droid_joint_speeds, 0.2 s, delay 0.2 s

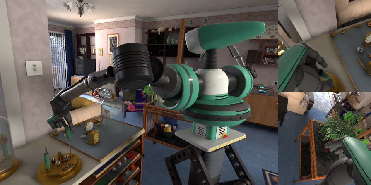R joints 101 77 -39 99 -94 112 -163, 380 -426 1332, 0 -1 -100, 100 -1 0, 96, tips 15 -12 123, 21 106 124, 4 106 125, -13 107 122, -28 104 102. L joints 61 129 -85 106 137 -27 -9, 294 600 999, 21 -34 -92, -85 -53 0, 16, tips 15 -25 124, 15 -69 126, 7 -43 75, -10 -41 65, -22 -39 59. Torso joints 297. Base. Camera -447 641 1332, 85 -48 -22, -48 -87 4

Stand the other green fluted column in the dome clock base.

[0.00, 0.00, 0.00, 0.01, 0.00, 0.00, 0.01, 0.00, 0.000, 0.000, 0.000, 0.000, 0.000, 0.000, 0.000, 0.000, 0.000, 0.000, 0.000, 0.000, 0.000, 0.000, 0.000, 0.29, -0.02, -0.17, -0.15, 0.17, -0.20, -0.20, 0.82, 0.000, 0.000, 0.000, 0.000, 0.000, 0.000, 0.000, 0.000, 0.000, 0.000, 0.000, 0.000, 0.000, 0.000, 0.000, 0.000, 0.000, 0.000, 0.00]
